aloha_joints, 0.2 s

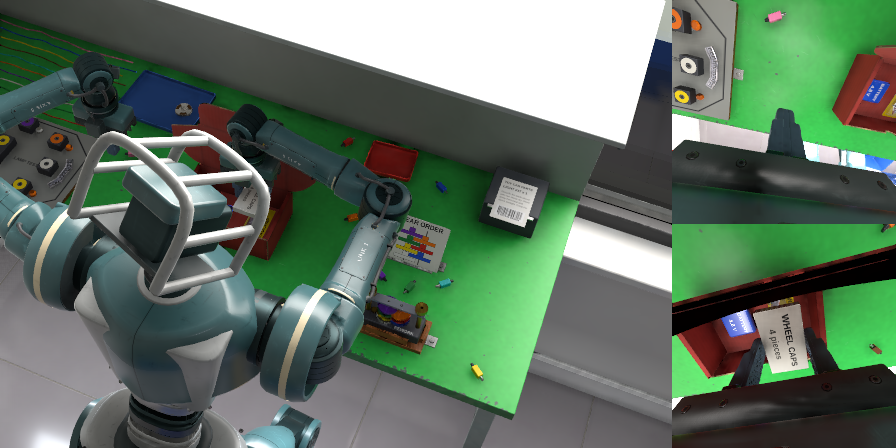R joints 89 5 -83 89 -91 97 -98, 412 58 120, -1 0 -100, 3 -100 0, 49. L joints 116 77 -104 116 -80 98 -139, 374 353 170, 0 0 -100, 3 -100 0, 0. Torso joints 325. Base. Camera -542 -465 1511, 55 20 -81, 38 -93 3
[2.028, 1.338, -1.819, 2.031, -1.390, 1.703, -2.420, 0.00, 1.546, 0.085, -1.453, 1.547, -1.589, 1.691, -1.715, 0.45, 0.325, 0.000, 0.000, 0.000]

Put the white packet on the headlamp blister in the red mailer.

[2.028, 1.337, -1.819, 2.032, -1.390, 1.704, -2.419, 0.00, 1.463, 0.065, -1.528, 1.505, -1.678, 1.598, -1.739, 0.41, 0.325, 0.000, 0.000, 0.000]
